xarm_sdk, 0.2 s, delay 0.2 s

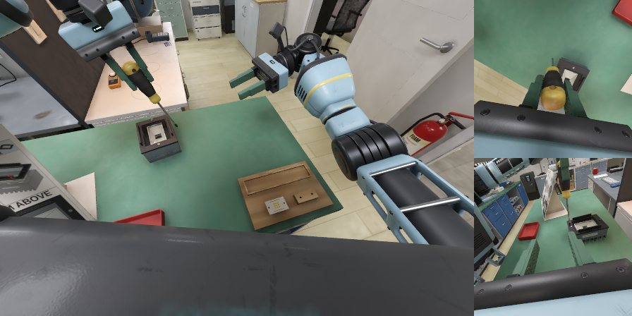R 566 27 246, -45 85 -26, 88 47 0, 50. L 511 255 293, 9 -19 -98, -57 80 -20, 33. Base. Head 4 55. Camera 162 5 490, 58 4 -82, 6 -100 0
right.set_servo_cartesian([566.3, 27.0, 246.4, 179.4, -75.2, 118.5])
right.set_gripper_position(387)
left.set_servo_cartesian([510.5, 255.3, 293.1, -168.2, -2.2, -145.0])
left.set_gripper_position(256)
base.move(0.0, 0.0, 0.0)
head.move(3.7, 54.8)

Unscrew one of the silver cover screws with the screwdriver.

right.set_servo_cartesian([566.2, 27.1, 246.7, 179.0, -75.2, 118.9])
left.set_servo_cartesian([512.8, 301.5, 276.7, -179.9, -0.3, -189.5])
left.set_gripper_position(2)
head.move(3.6, 54.7)
